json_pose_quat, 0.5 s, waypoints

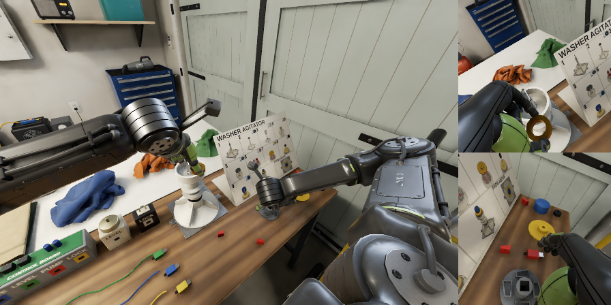R 338 -446 868, 30 -4 -95, -13 -99 1, 96, tips 15 -20 119, 21 114 120, 3 114 121, -12 115 117, -28 111 97. L 431 -206 1100, -9 -31 -95, -97 24 1, 21, tips 15 -21 124, 15 -69 125, 7 -45 63, -10 -42 56, -22 -42 51. Base. Head -37 35. Camera 92 -56 1402, 65 -49 -58, -60 -80 0
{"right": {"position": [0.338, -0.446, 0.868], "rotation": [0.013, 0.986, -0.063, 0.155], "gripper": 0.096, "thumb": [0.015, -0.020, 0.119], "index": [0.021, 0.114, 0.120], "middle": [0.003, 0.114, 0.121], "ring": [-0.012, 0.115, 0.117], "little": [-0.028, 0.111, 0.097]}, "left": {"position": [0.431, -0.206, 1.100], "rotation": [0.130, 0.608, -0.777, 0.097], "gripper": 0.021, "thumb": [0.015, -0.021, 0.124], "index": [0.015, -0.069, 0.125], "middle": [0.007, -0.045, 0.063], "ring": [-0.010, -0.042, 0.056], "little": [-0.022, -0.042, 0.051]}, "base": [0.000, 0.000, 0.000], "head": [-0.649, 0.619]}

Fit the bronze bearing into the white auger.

{"right": {"thumb": [0.016, -0.021, 0.119], "index": [0.022, 0.113, 0.119]}, "left": {"position": [0.526, -0.221, 1.102], "rotation": [0.125, 0.649, -0.743, 0.108], "gripper": 0.006, "thumb": [0.017, -0.037, 0.120], "index": [0.017, -0.053, 0.121], "middle": [0.007, -0.045, 0.062], "little": [-0.021, -0.042, 0.051]}}
